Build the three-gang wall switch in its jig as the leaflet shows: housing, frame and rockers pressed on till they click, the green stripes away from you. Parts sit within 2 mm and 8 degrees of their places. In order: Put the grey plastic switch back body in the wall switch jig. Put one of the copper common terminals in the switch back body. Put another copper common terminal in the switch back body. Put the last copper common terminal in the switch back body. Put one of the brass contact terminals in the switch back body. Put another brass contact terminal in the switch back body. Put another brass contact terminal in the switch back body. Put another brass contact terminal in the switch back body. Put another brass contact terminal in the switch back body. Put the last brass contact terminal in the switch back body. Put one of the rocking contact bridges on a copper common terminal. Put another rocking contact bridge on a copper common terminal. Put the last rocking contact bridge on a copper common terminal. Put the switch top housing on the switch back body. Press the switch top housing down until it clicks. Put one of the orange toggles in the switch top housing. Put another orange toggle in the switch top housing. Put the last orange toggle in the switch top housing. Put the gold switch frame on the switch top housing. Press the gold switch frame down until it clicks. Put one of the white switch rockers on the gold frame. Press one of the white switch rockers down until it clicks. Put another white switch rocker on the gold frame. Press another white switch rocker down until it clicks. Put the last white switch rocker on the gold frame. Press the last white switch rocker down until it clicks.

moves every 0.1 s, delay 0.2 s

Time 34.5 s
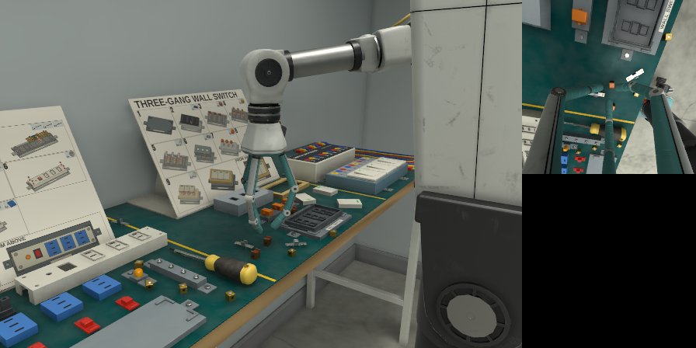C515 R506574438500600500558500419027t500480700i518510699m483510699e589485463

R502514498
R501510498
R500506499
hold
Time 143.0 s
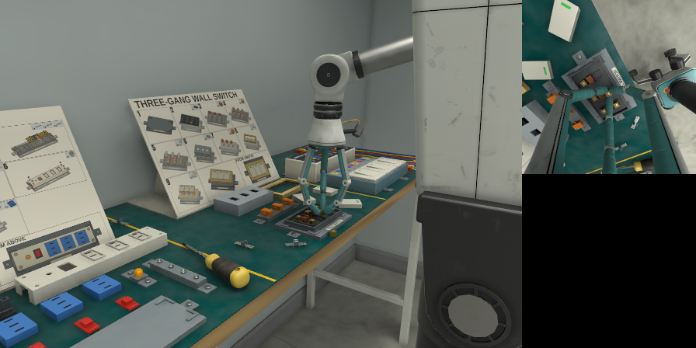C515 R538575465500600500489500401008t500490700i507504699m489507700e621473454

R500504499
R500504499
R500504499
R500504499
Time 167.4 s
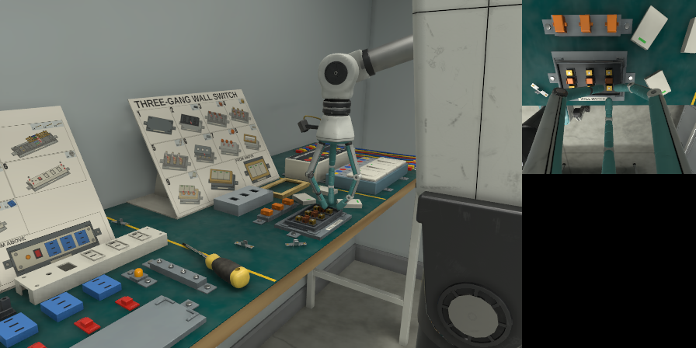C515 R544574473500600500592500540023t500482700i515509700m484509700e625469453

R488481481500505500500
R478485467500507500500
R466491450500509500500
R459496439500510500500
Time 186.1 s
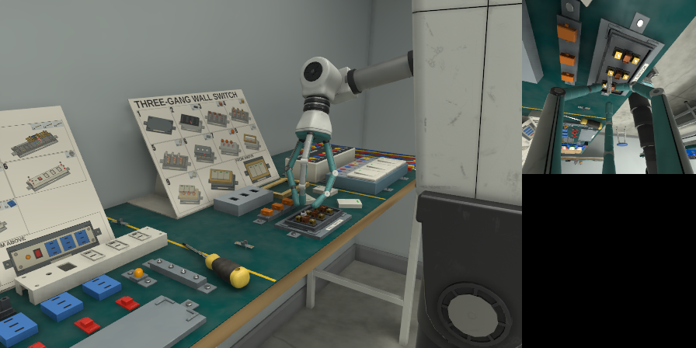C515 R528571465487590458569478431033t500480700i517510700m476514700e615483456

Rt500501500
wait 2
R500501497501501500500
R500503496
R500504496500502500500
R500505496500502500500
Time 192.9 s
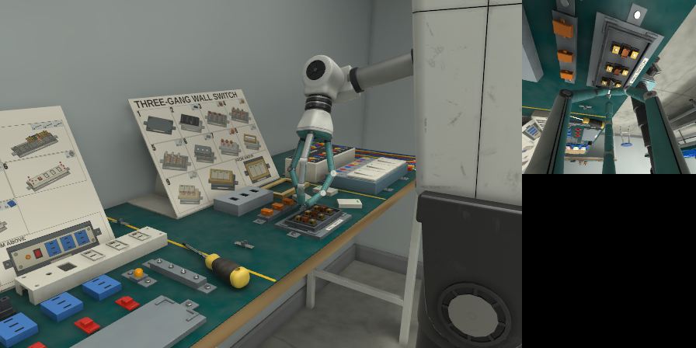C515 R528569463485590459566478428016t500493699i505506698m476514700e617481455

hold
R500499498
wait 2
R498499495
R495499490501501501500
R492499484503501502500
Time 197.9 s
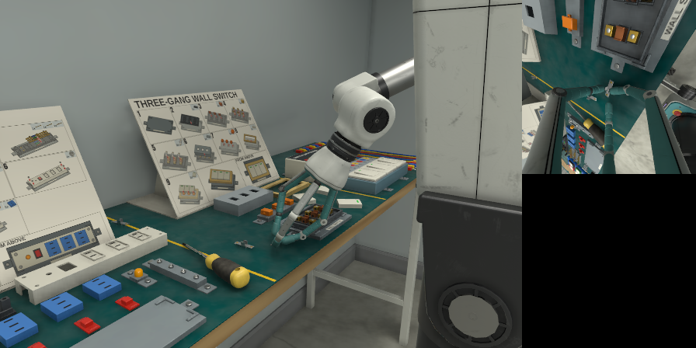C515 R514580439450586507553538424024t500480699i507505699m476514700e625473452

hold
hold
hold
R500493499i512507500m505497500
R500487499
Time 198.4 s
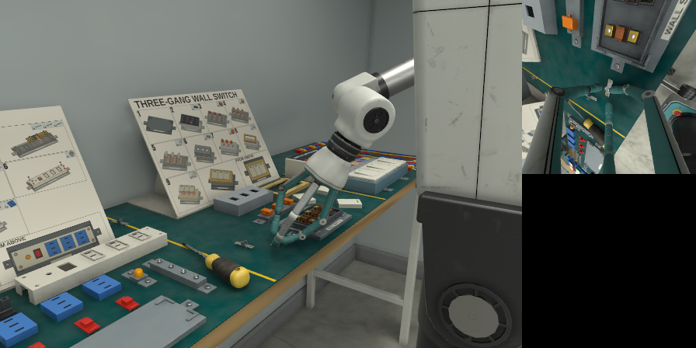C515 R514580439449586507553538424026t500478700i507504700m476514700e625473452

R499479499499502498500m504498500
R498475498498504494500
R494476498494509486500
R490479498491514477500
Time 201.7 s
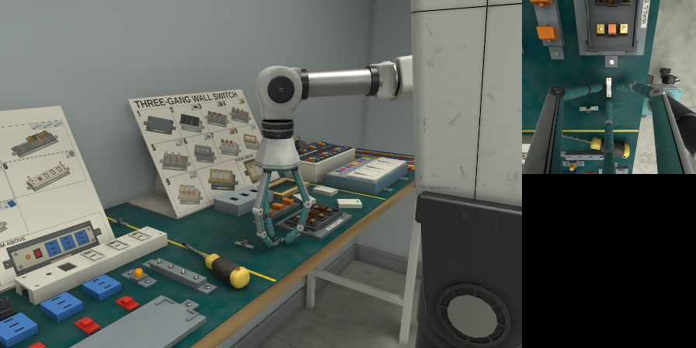C515 R512581439500600500541500409033t500478700i519511700m479512700e598500456

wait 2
Rt500502501i496498500
Rt500503501i494496499
Rt500504500i494496498
R500499499t500506499i494496498
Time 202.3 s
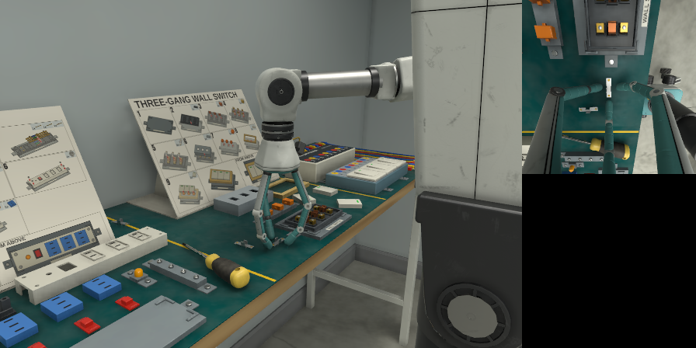C515 R511581439500600500541500409031t500479700i517510700m479512700e598500456

Rt500506499i494497499
Rt500505500
Rt500505500i495497499
Rt500505500i495496499
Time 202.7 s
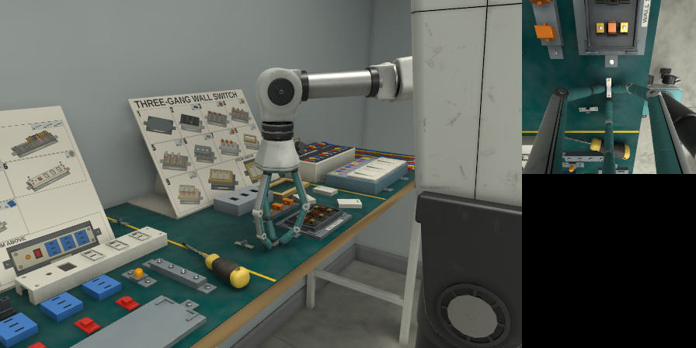C515 R511581439500600500541500409020t500486699i510506698m479512700e598500456

Rt500507498i494496498
Rt500508497i494495497
Rt500508497i495493497
Rt500508497i496491497
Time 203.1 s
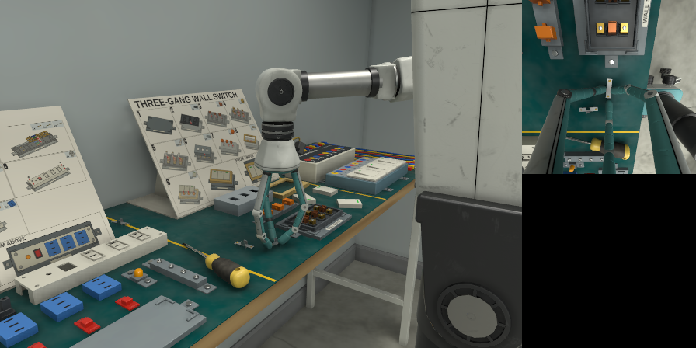C515 R511581439500600500541500409017t500489700i507506698m479512700e598500456

hold
hold
R500490499500495500500
R500482499500489500500
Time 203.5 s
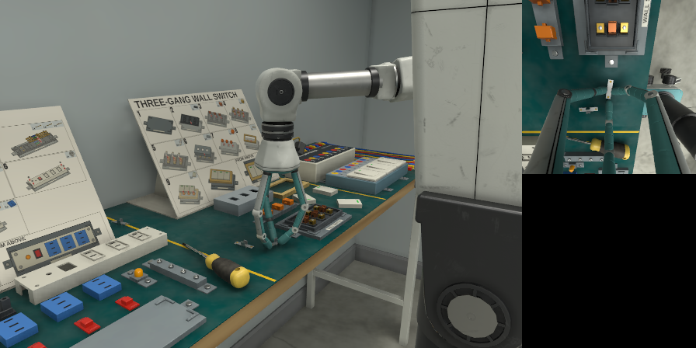C515 R511581439500600500541500409017t500490699i507507698m479512700e598500456

R502473501500478500500
R505471504500467500500
R511473510500456500500
R517479517500448500500
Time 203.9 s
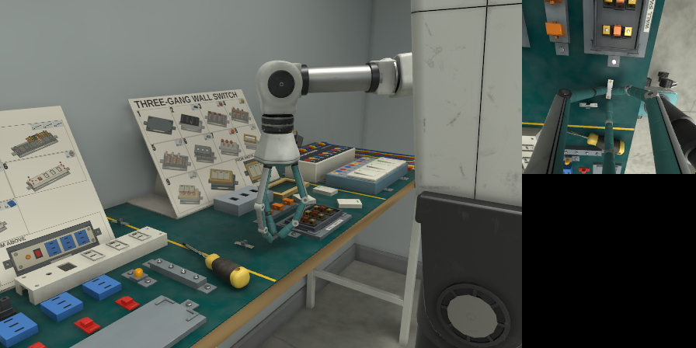C515 R512576439500600500555500416017t500490699i507507698m479512700e598496458

R524486525500442500500
R528492531500439500500
R531497534500439500500
R530500533500441500500
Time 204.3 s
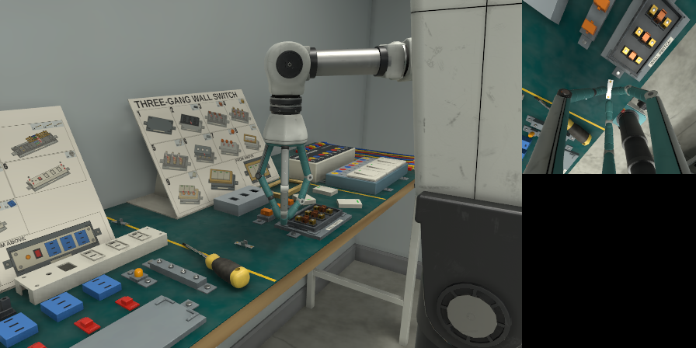C515 R517569446500600500592500462017t500490699i507507698m479512700e606488458

R525503527500446500500
R519506521500452500500
R512509512500464500500
R506510506501475500500
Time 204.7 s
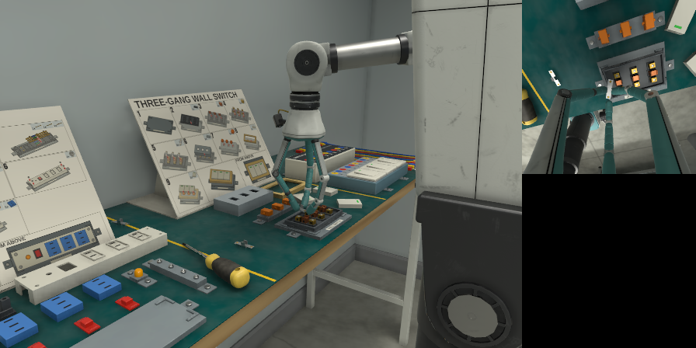C515 R527570457500600500596500527017t500490699i507507698m479512700e614480457

R502508501
hold
R500500498500498500500
hold
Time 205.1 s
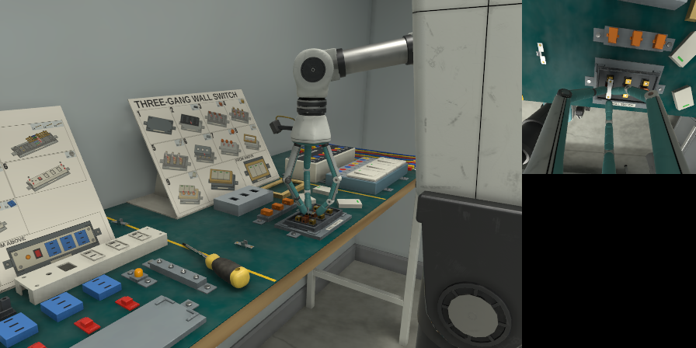C515 R529573459500600500585500553017t500490699i507507698m479512700e615480456

hold
hold
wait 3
R500499499500501500500
R499499499500502500500
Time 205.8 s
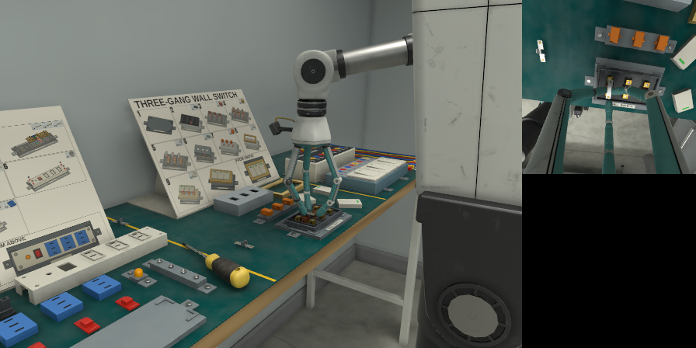C515 R529573459500600500584500554017t500490699i507507698m479512700e615480456

R499500499
R499502498500502500500
R500503498
R500504498
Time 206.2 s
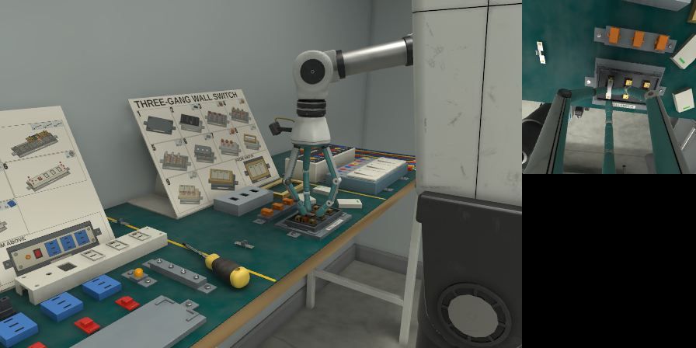C515 R529573459500600500585500552017t500490699i507507698m479512700e615480456

R500503499
hold
hold
hold
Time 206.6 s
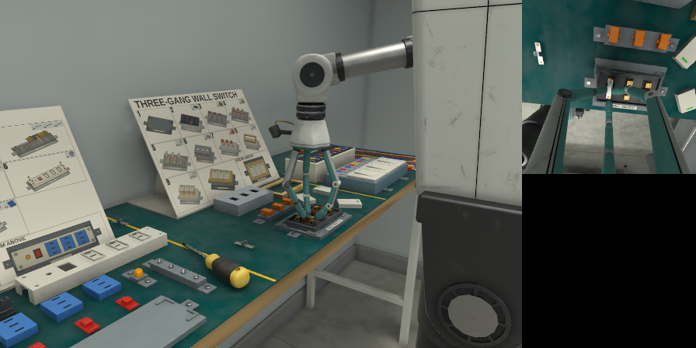C515 R529575459500600500586500552017t500490699i507507698m479512700e615481456

Rt500503500i498497500
Rt500501500i500500501
Rt500499500i501500500m499501500
Rt500499499i502501500m498501500
Rt500498499i503501500m497502500
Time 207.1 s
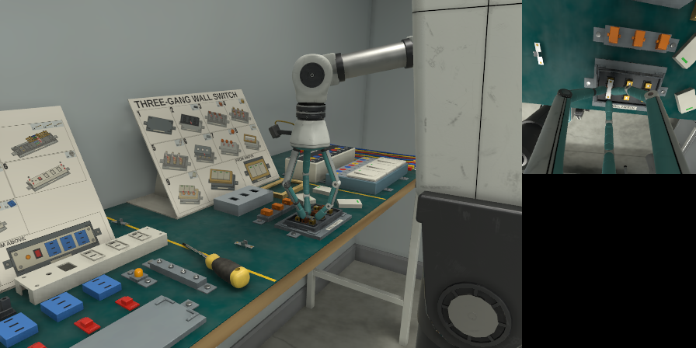C515 R529575459500600500586500552018t500489700i507508698m479512700e615481456

Rt500497500i503501500m497502500
Rt500488500i510504500m494504500
Ri510504501m496502500
Rt500492500i509503501m499501500
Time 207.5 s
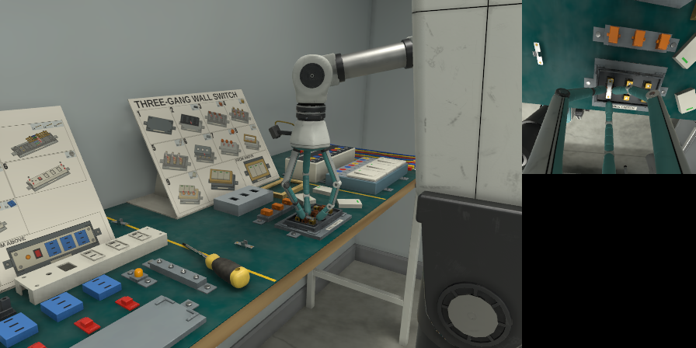C515 R529575459500600500586500552028t500483699i512510698m474515700e615481456

Rm502499500
Rm503498500
Rm504497500
Rm504497500
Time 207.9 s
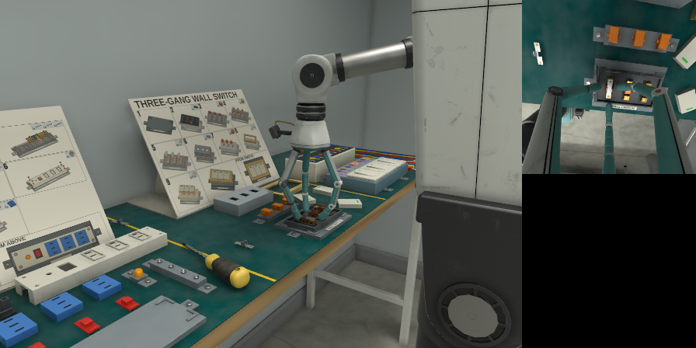C515 R529575459500600500586500552040t500476699i521512699m474515700e615481456

Rm504498500
R500496499m502499500
R500490499
R500487498
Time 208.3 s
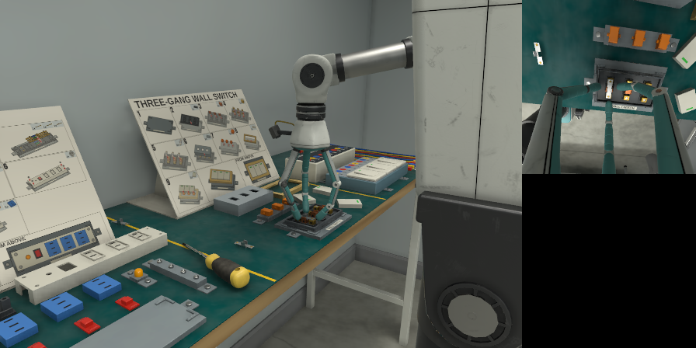C515 R529575459500600500586500552036t500476699i521512699m478513700e615481456

hold
hold
R500498499
hold
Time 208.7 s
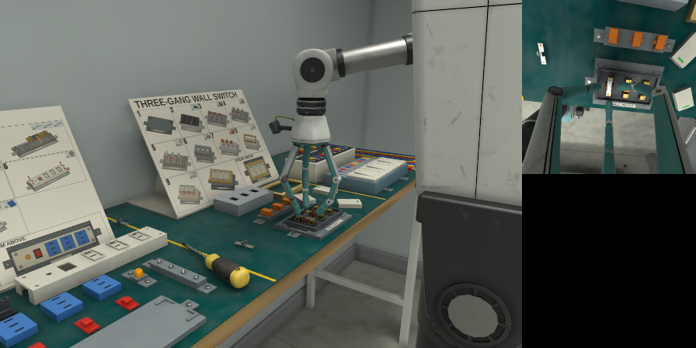C515 R529572459500600500586500552036t500476699i521512699m479512700e615480456

hold
R498492497t500501500i499499500m502499499
R494486494500501500500t500505499i493496498m508495498
R483483486t500501500i499499500m502499500
R470487477500502500500t500504499i495497499m505497499e477515507
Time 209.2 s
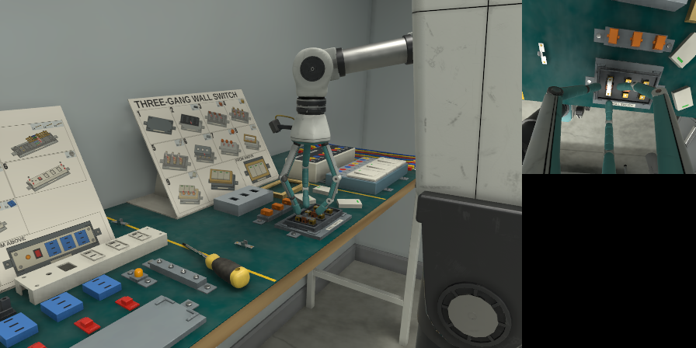C515 R529571459500600500586500552034t500476699i520512699m480512699e615480456

R455492466500503500500t500499501i503501501m497502501
R445496458500503500500i502501501
R442498456500503500500t500498501
R446500458501503500500
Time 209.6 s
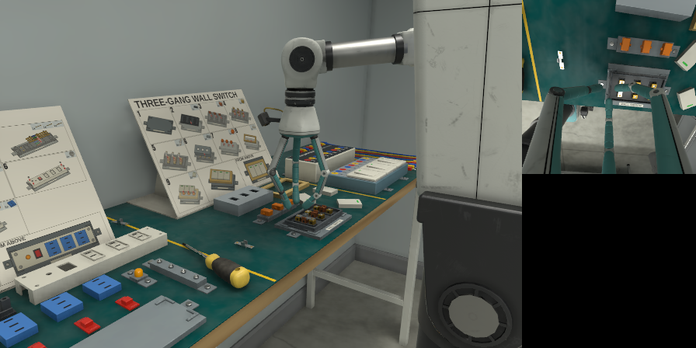C515 R518567451500600500587500549028t500479699i517510699m483510699e603487459

R456504466
R467509474500502500500
R481513484500502500500
R491514492
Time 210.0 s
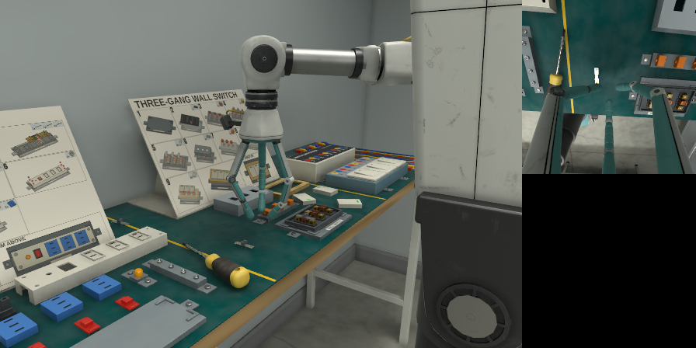C515 R501568438500600500588500547031t500478700i519511699m481511699e585498459

R498510496
R500505498
hold
hold
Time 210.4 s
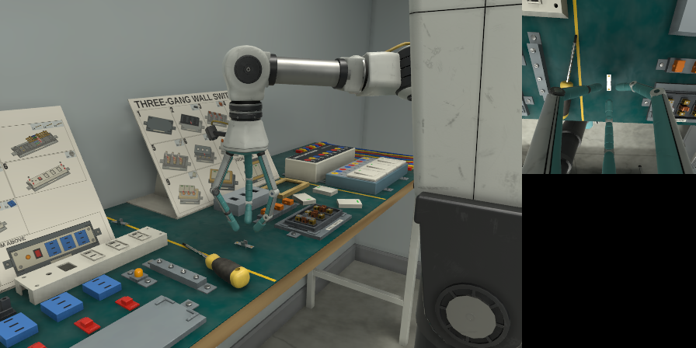C515 R497572436500600500589500545031t500478700i519511699m481511699e582501459

hold
hold
hold
Rm498501500
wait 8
R500506498
R500512498
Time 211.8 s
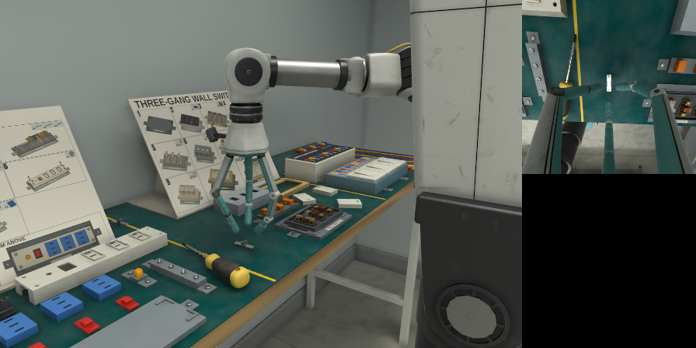C515 R497573436500600500589500545033t500478700i519511699m479512699e583501459

R501518498
R500517498
R501515498
R500511498
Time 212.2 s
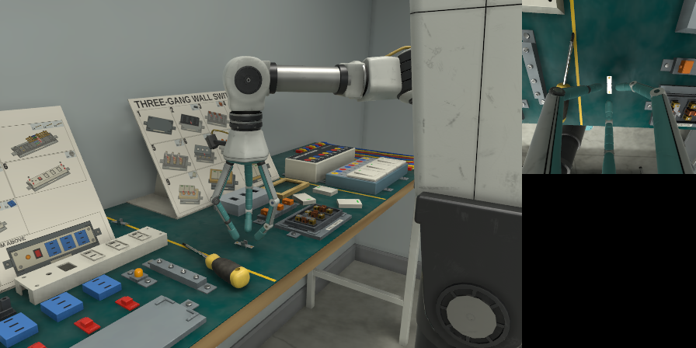C515 R497578436500600500589500545033t500478700i519511699m479512699e583502458

hold
hold
hold
hold
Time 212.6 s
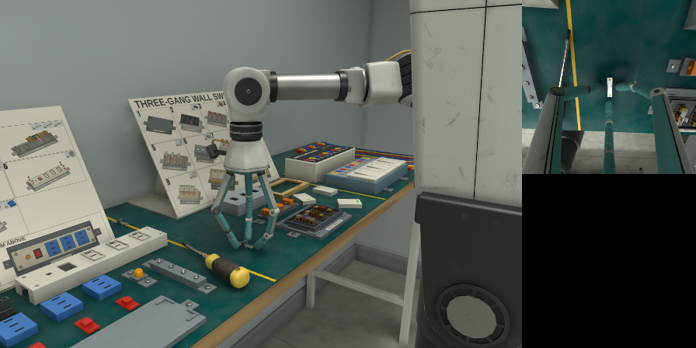C515 R497581435500600500589500545033t500478700i519511699m479512699e583503457

hold
Rt500504500i495497499
hold
Ri495497499
Rt500504500i495497499
Rt500504500i495497499
Rt500504500i495497499
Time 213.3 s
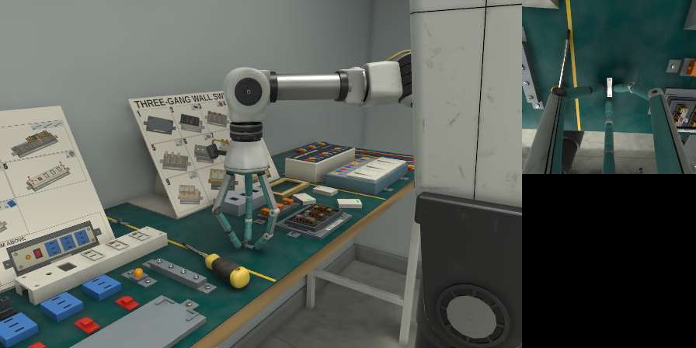C515 R497581435500600500589500545026t500482700i514508698m479512699e583503457

Rt500505499i495497499
Rt500505499i496497499
Rt500505499i496497499
Rt500504500i496497500
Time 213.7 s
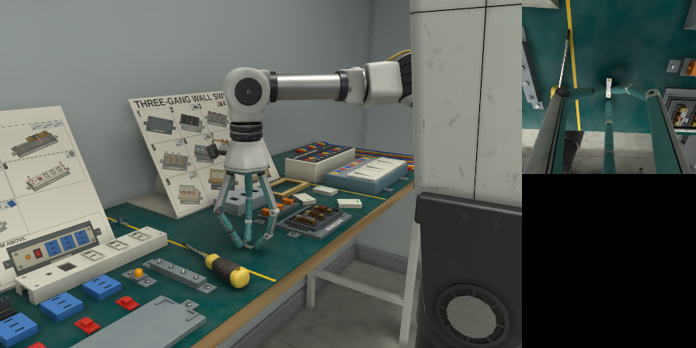C515 R497581435500600500589500545019t500487699i508505698m479512699e583503457

Ri497496500
Ri497494499
Ri496492497
Ri496491497
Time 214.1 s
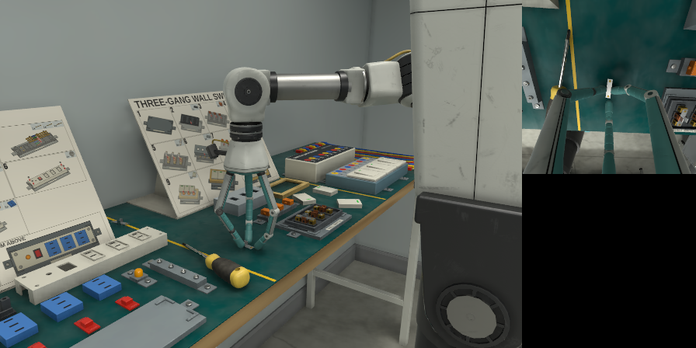C515 R497581435500600500589500545018t500488700i508506699m479512699e583503457

R500494499
R500484499
R502474500
R505467502
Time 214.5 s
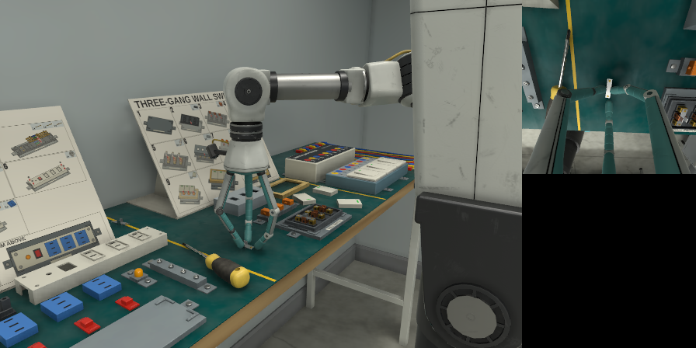C515 R497580435500600500589500545018t500487701i508504698m479512699e583503458

R512468507500499500500
R520474514500498500500
R530482524
R540490532500498500500
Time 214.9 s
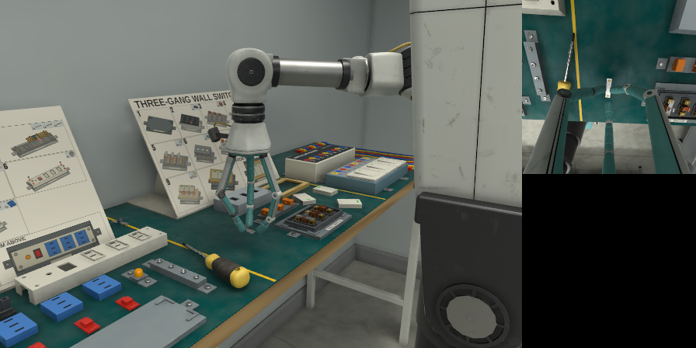C515 R499570437500600500589500546018t500487701i508504698m479512699e586498459

R549495539
R556498545500498500500
R558499546
R555500544
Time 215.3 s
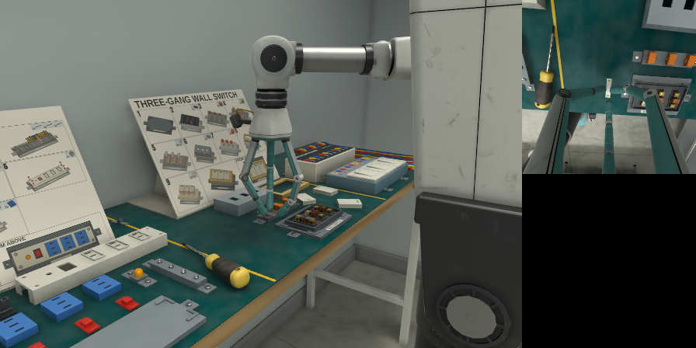C515 R513567448500600500588500548018t500487701i508504698m479512699e603488459

R546502537500499500500
R536505530
R525510519
R514513510500499500500
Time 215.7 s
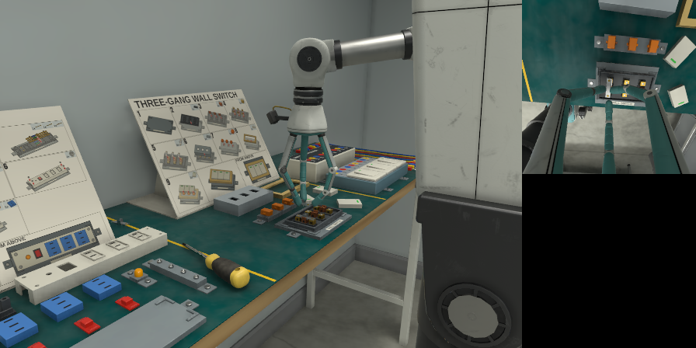C515 R530568463500600500587500549018t500487701i508504698m479512699e618476456

R506512503
hold
hold
hold
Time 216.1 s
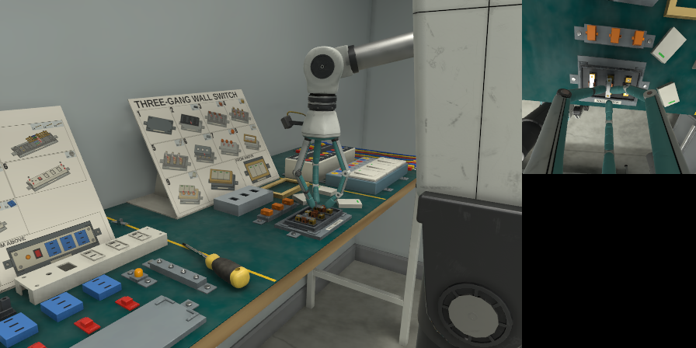C515 R535572467499600500587501550018t500487701i508504698m479512699e620474455

R500499498
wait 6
R500500499501501500500
R500501499
R500502498
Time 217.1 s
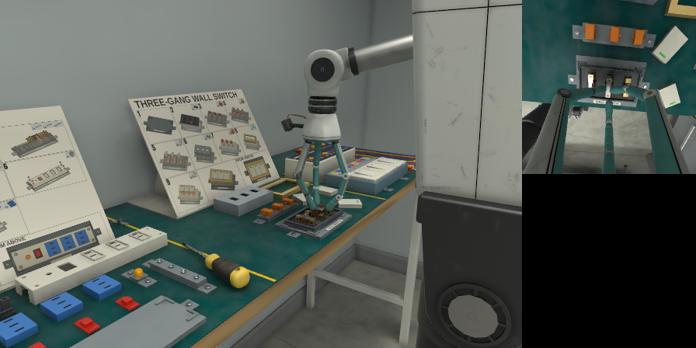C515 R535573467500600500587500550018t500487701i508504698m479512699e620475455

R500502498
R500503499
R500503499
R500503499
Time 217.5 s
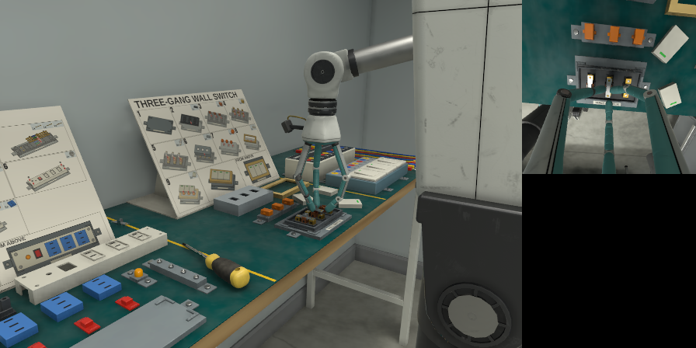C515 R535574467500600500587500549018t500487701i508504698m479512699e620475455

R500502498
hold
Ri494497498
Ri493497498
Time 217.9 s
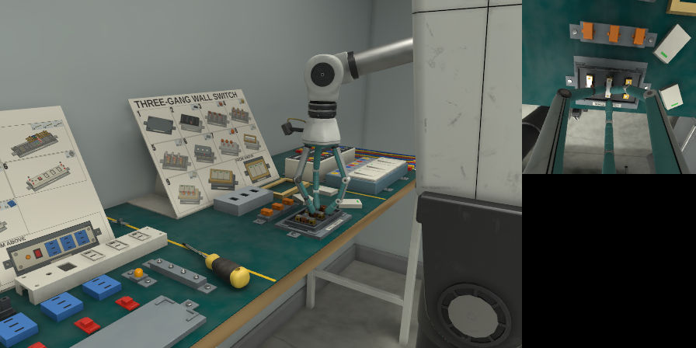C515 R535575467500600500587500549018t500487701i507504698m479512699e620475455

R500500499
R500499499i493496497
Ri494494497
Ri495493497
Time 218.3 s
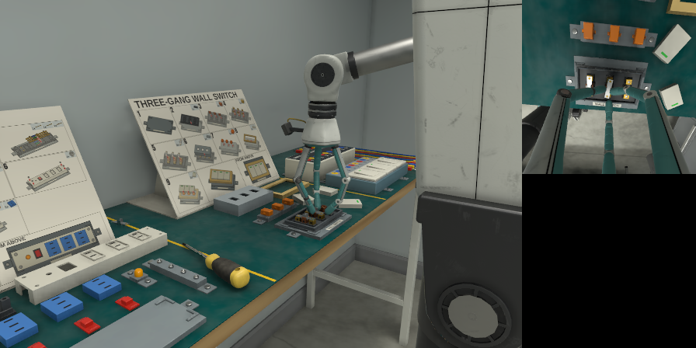C515 R535575467500600500587500549017t500487701i505505697m479512699e620475455

hold
hold
hold
Ri496496499
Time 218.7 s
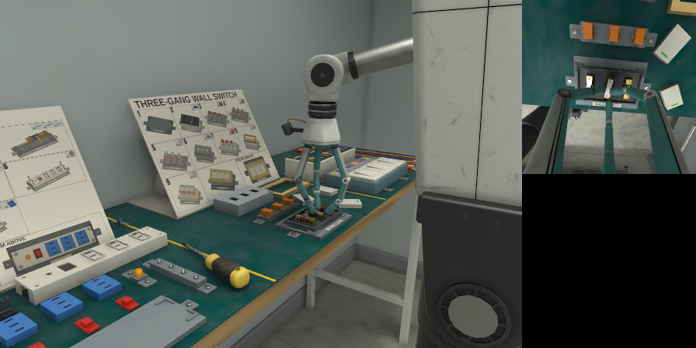C515 R535575467500600500587500549017t500487701i505505697m479512699e620475455

Rt500502499i498498499
Rt500499500i501500500
Ri501500500m499501500
Rt500498500i502501500m498501500
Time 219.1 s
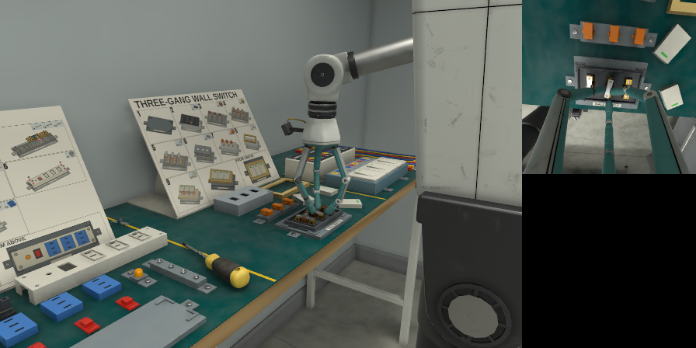C515 R535575467500600500587500549018t500486700i505505697m479512699e620475455

Rt500498500i502501500m497502500
Rt500497500i503502500m497502500
Rt500489499i511506501m493504500
Rt500491499i512505501m495503500
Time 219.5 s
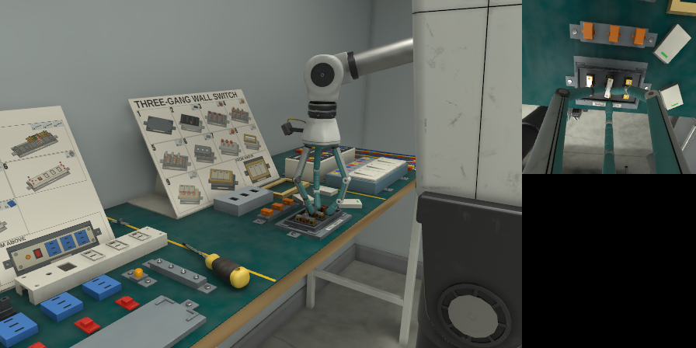C515 R535575467500600500587500549024t500484701i508507697m476514699e620475455

Ri510504501m498501500
Ri505501501m502499500
Rt500501500m503498500
Rm504498500
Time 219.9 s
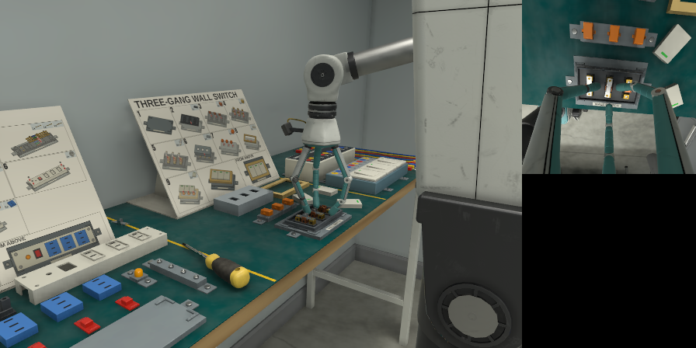C515 R535575467500600500587500549041t500475700i520512699m472516699e620475455

Rm504497500
Rm504497500
R500494498m503498500
R500489498
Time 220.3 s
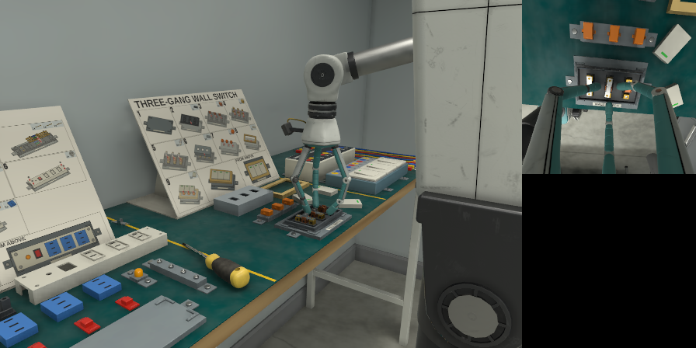C515 R535575467500600500587500549037t500476700i521512699m477513699e620475455

R500487499
hold
hold
R501498498
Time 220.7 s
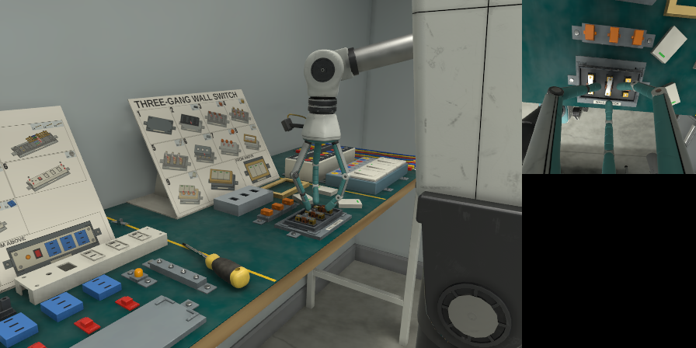C515 R535572467499600501587500549036t500476700i521512699m479512699e620474455

hold
hold
hold
R499498499t500501500
R497492498t500503499i498499499m503499499
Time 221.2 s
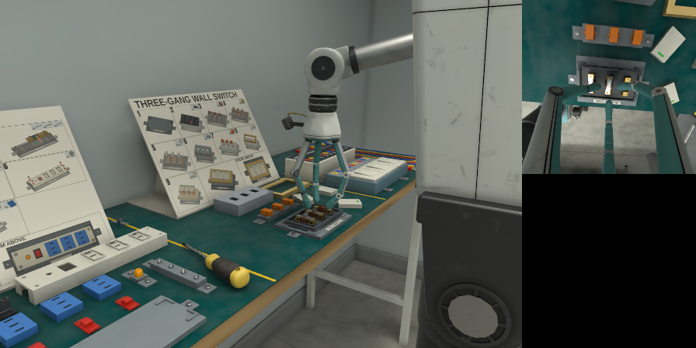C515 R535572467500600500587500549036t500476700i521512699m479512699e620474455

R492486497t500507498i492496498m508496498
R479485494t500501500i499500500m501499500
R463488490t500504499i496497499m504497499
R445492486500499500500t500497501i503502501m497502501
R432496483i502501501m498501501
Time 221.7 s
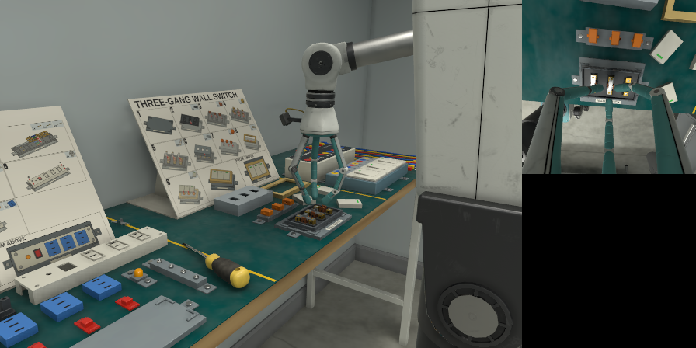C515 R532568466499600500587500549027t500480699i517510698m483510698e617477456

R424498481500499499500
R420498480500499499500
R419498479
R419498479
